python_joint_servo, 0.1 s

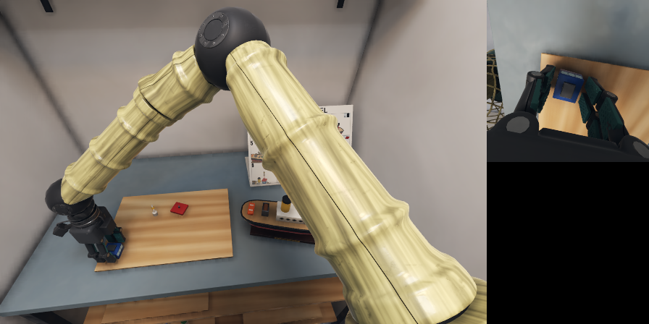R joints 119 -18 57 96 -59 -50 11, 513 343 41, 0 -1 -100, 99 -13 0, 52. Torso joints 603. Camera 135 -10 660, 76 -8 -65, -11 -99 0
arm.servo_j([2.073, -0.307, 0.996, 1.677, -1.030, -0.880, 0.197])
arm.gripper.move(0.052)
torso.move(0.603)

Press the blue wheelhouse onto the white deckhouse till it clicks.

pass
